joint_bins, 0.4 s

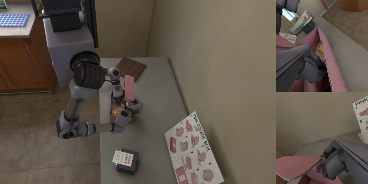R joints -30 1 99 -100 35 162, 330 -65 196, 17 87 -46, 97 -22 -5, 2, tips 13 29 124, 20 46 124, 5 46 125, -12 43 56, -28 40 51. L joints -16 4 85 -138 74 68, 256 106 29, 9 2 -100, 13 99 3, 0, tips 15 -41 123, 21 -52 126, 5 -50 125, -12 -41 60, -27 -39 54. Torso joints 629. Base. Camera -27 -800 1252, 29 58 -76, 93 -36 8

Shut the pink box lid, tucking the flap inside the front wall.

128 128 128 128 128 128 0 128 128 128 128 128 128 128 128 128 128 128 128 128 128 128 129 127 126 127 128 128 0 129 127 128 128 128 128 128 129 128 128 128 128 128 128 128 128 128 128 128
